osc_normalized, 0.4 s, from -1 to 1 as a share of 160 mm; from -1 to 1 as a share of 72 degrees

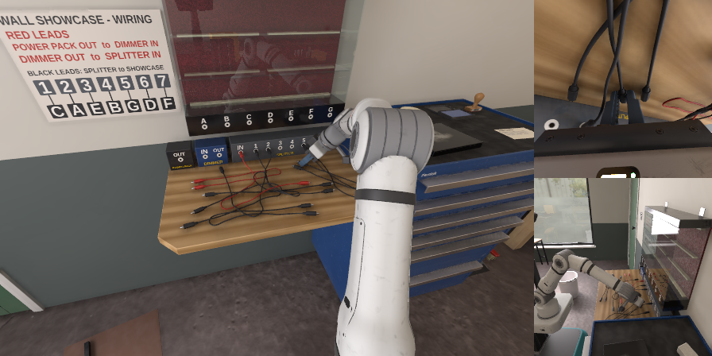R 726 -76 16, 38 44 -81, -75 66 0, 11. Base. Camera 10 140 480, 80 -9 -59, -11 -99 0

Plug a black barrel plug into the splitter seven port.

[-0.003, -0.003, 0.262, 0.002, 0.000, -0.024, 1.00, 0.000, 0.000, 0.000]
